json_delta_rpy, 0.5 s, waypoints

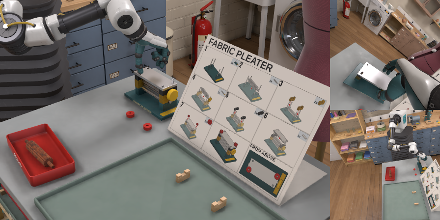R 468 -389 140, -1 1 -100, 82 57 0, 57, tips 15 10 125, 24 82 125, 6 82 125, -10 40 65, -21 39 58. Base. Camera 434 -1702 786, 5 85 -52, 100 -6 0

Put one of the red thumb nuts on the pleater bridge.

{"arm": {"position": {"x": -61.1, "y": -53.8, "z": -47.4}, "rotation": {"roll": -0.3, "pitch": -0.4, "yaw": 0.5}, "grip": 0.33, "thumb": {"thumb_x": 1.2, "thumb_y": 19.1, "thumb_z": -2.3}, "index": {"index_x": -0.2, "index_y": -13.2, "index_z": -1.2}, "middle": {"middle_x": 0.0, "middle_y": -13.1, "middle_z": -1.2}, "ring": {"ring_x": 0.0, "ring_y": 0.0, "ring_z": -0.1}, "little": {"little_x": 0.0, "little_y": -0.3, "little_z": -0.1}}, "base": {"forward": 0.5, "left": 0.2, "turn_left": 0.0}}
